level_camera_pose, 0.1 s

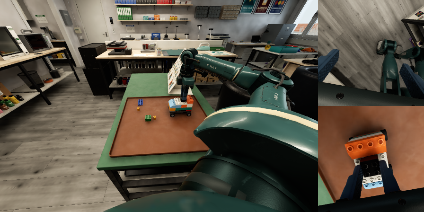R 138 320 513, 1 100 0, 8 0 -100, 30. L -407 276 -142, 0 100 1, 71 0 70, 110. Base. Head -44 37. Camera 1298, 0 60 80, 100 0 0
R535580378501600500508500400030 L398569214500600501571500570110 B500500500 E500500

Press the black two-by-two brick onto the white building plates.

R535579378501600500508500400000 L398569215
